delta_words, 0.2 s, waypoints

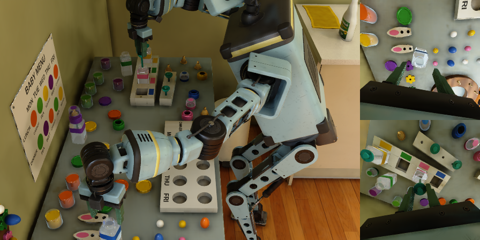R -163 868 1521, 0 100 0, 63 0 -78, 30. L -199 910 709, 1 100 0, 95 -1 -31, 68. Base. Camera 1050, 0 63 78, 100 0 0

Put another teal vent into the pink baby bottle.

R down 25 tipaway 0 close 10 L right 0 B500500500
